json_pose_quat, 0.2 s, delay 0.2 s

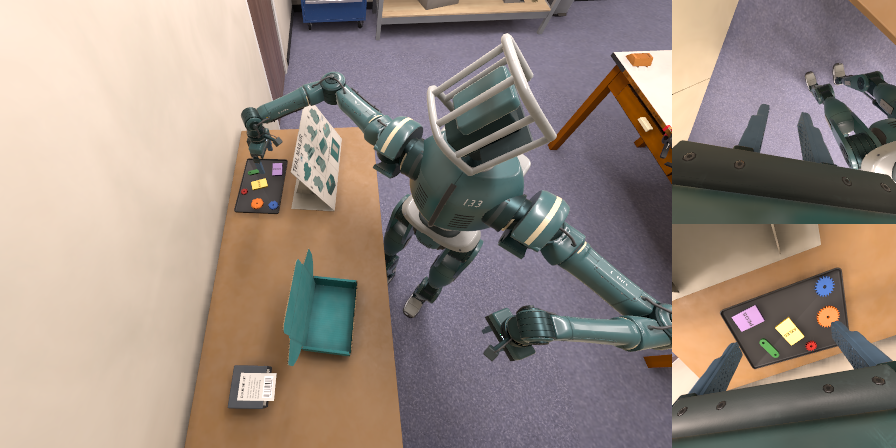R 233 -678 198, 0 0 -100, 86 51 0, 110. L 302 309 256, 0 0 -100, -50 -87 0, 36. Base. Camera 638 70 1135, -34 -32 -88, -64 76 -3
{"right": {"position": [0.233, -0.678, 0.198], "rotation": [0.003, 0.495, 0.869, 0.000], "gripper": 0.110}, "left": {"position": [0.302, 0.309, 0.256], "rotation": [0.000, 0.966, -0.258, 0.002], "gripper": 0.036}, "base": [0.000, 0.000, 0.000]}

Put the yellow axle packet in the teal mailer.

{"right": {"position": [0.243, -0.697, 0.164], "rotation": [0.009, 0.775, 0.632, 0.023], "gripper": 0.096}}
